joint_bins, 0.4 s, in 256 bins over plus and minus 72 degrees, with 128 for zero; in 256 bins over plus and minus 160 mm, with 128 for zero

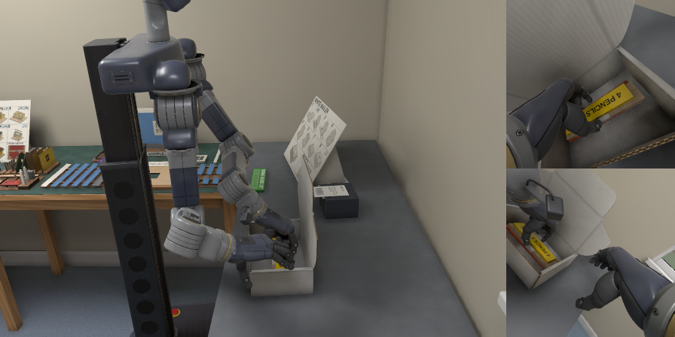R joints 93 12 -7 100 64 -113 -78, 260 -454 136, 32 11 -94, 89 29 34, 83, tips 15 -2 124, 21 96 125, 4 96 125, -12 96 122, -27 93 108. L joints -49 45 -54 58 -3 -88 90, 319 -257 43, 2 0 -100, -100 6 -2, 27, tips 15 -17 124, 15 -76 125, 6 -44 74, -10 -40 66, -21 -39 59. Torso joints 600. Base. Camera 190 -1266 749, 6 91 -40, 100 -9 -5

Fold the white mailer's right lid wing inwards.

128 128 128 128 128 128 128 222 128 128 128 128 128 128 128 128 128 128 128 128 128 128 128 129 129 129 132 128 124 126 73 128 128 128 128 128 128 128 128 128 128 128 128 128 128 128 128 128 128 128
